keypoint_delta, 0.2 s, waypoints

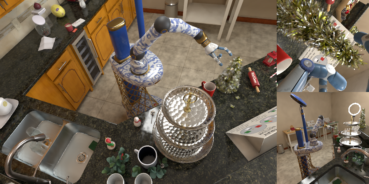R 468 916 869, 61 50 -61, 35 -86 -36, 91, tips 0 26 98, 58 34 147, -58 34 147. Base. Camera 1110, -9 81 58, 99 12 0

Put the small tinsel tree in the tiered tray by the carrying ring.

R515513485502497498497504500t500500500i500500500m500500500 B500500500
